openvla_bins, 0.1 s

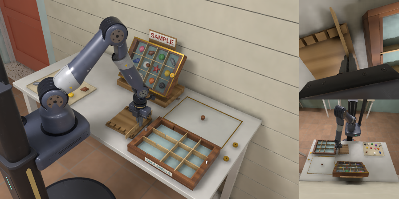R -53 127 1492, -3 79 61, 83 36 -42, 3. Base. Camera 1840, 3 -79 -61

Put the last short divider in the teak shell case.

129 121 123 128 128 128 0 128 128 128
